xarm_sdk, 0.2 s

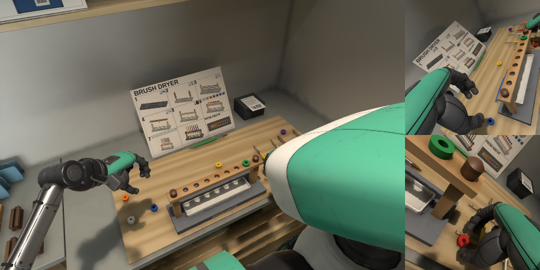R 409 -212 52, 0 1 -100, 100 -1 0, 33, tips 15 22 125, 24 70 125, 6 71 125, -10 40 66, -21 39 60. L 441 243 250, 0 -24 -97, -70 70 -17, 34, tips 14 -22 124, 24 -71 125, 7 -71 125, -10 -40 65, -22 -39 60. Base. Camera -1 247 763, 68 -30 -66, -44 -89 -5
right.set_servo_cartesian([408.5, -211.9, 51.5, -180.0, -0.5, 89.6])
right.set_gripper_position(296)
right.move_thumb(15.4, 22.3, 124.8)
right.move_index(23.6, 70.4, 125.3)
right.move_middle(6.5, 70.9, 124.9)
right.move_ring(-9.9, 40.4, 65.9)
right.move_little(-21.1, 39.0, 59.7)
left.set_servo_cartesian([441.4, 243.5, 249.7, -170.2, -9.7, -136.7])
left.set_gripper_position(298)
left.move_thumb(14.4, -22.2, 124.0)
left.move_index(23.6, -71.0, 125.1)
left.move_middle(6.5, -70.8, 124.9)
left.move_ring(-9.8, -39.7, 65.4)
left.move_little(-21.6, -39.2, 59.8)
base.move(0.0, 0.0, 0.0)

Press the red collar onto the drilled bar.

right.set_servo_cartesian([408.6, -212.0, 44.7, -180.0, -0.2, 89.3])
right.set_gripper_position(304)
right.move_thumb(14.7, 22.5, 124.2)
right.move_index(23.6, 71.4, 125.3)
right.move_middle(6.5, 71.9, 124.8)
right.move_ring(-9.9, 40.7, 65.8)
right.move_little(-21.3, 39.4, 59.3)
left.set_servo_cartesian([441.6, 243.6, 249.5, -170.2, -9.7, -136.7])
left.set_gripper_position(297)
left.move_thumb(14.5, -22.9, 124.0)
left.move_index(23.6, -70.7, 125.0)
left.move_middle(6.1, -70.7, 124.9)
left.move_ring(-9.8, -39.9, 65.1)
left.move_little(-21.4, -39.2, 59.8)
